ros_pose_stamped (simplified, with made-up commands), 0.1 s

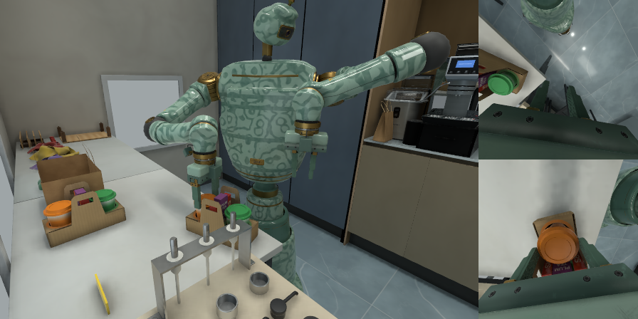R 442 -70 105, -1 0 -100, -99 15 1, 78. L 357 199 197, 0 0 -100, -10 99 0, 35. Base. Camera 1033 260 456, -89 -34 -32, -36 93 1
right_pose: {position: {x: 0.4425, y: -0.0704, z: 0.1049}, orientation: {x: 0.651, y: -0.759, z: -0.003, w: 0.001}}
right_gripper: {position: 0.0780}
left_pose: {position: {x: 0.3566, y: 0.1990, z: 0.1967}, orientation: {x: -0.052, y: 0.999, z: 0.001, w: 0.002}}
left_gripper: {position: 0.0355}
base: {forward: 0.0000, left: 0.0000, turn_left: 0.000}

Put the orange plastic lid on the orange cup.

right_pose: {position: {x: 0.4428, y: -0.0704, z: 0.1043}, orientation: {x: 0.651, y: -0.759, z: -0.003, w: 0.001}}
right_gripper: {position: 0.0759}
